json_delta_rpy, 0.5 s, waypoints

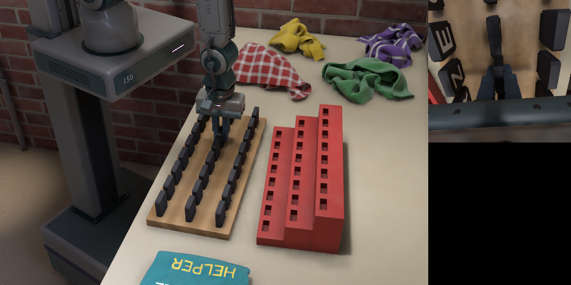R 414 -8 45, 0 0 -100, -94 -35 0, 11. Base. Camera 1021 -840 821, -48 63 -61, 81 59 -3

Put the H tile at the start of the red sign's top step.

{"arm": {"position": {"x": 8.1, "y": 5.9, "z": 60.0}, "grip": 0.00}}
